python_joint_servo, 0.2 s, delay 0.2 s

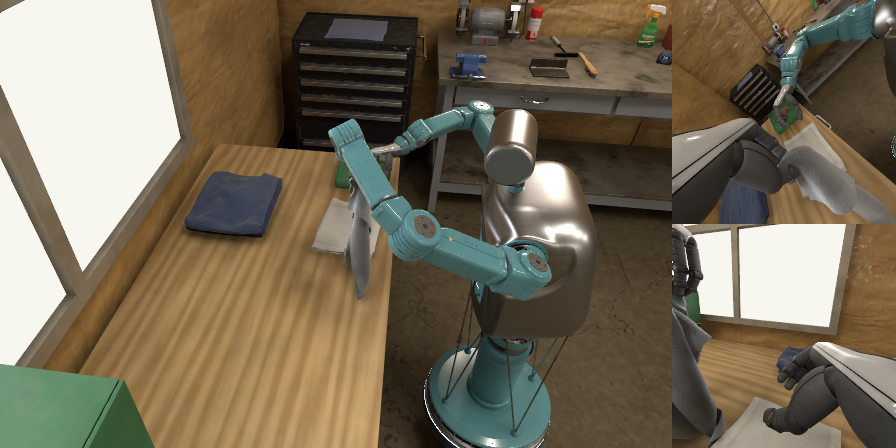R joints 107 82 -88 132 68 -34 75, 504 -205 1032, 20 65 -73, 97 -3 25, 39, tips 15 20 124, 21 74 125, 4 74 125. L joints 126 14 -77 59 122 -89 -34, 534 22 1171, 0 4 -100, -2 100 4, 0, tips 20 -42 123, 20 -58 126, 4 -52 123. Torso joints 211. Base. Camera 409 1161 1979, 12 -76 -64, -99 -16 1
right.servo_j([1.866, 1.433, -1.530, 2.307, 1.194, -0.599, 1.306])
right.gripper.move(0.039)
right.move_thumb(0.015, 0.020, 0.124)
right.move_index(0.021, 0.074, 0.125)
right.move_middle(0.004, 0.074, 0.125)
left.servo_j([2.201, 0.250, -1.336, 1.025, 2.131, -1.557, -0.588])
left.gripper.move(0.000)
left.move_thumb(0.020, -0.042, 0.123)
left.move_index(0.020, -0.058, 0.126)
left.move_middle(0.004, -0.052, 0.123)
torso.move(0.211)
base.move(0.000, 0.000, 0.000)

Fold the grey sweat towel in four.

right.servo_j([1.865, 1.434, -1.530, 2.307, 1.195, -0.598, 1.304])
left.servo_j([2.235, 0.069, -1.339, 0.748, 2.114, -1.776, -0.878])
left.move_thumb(0.020, -0.076, 0.104)
left.move_index(0.020, -0.030, 0.112)
left.move_middle(0.004, -0.043, 0.119)
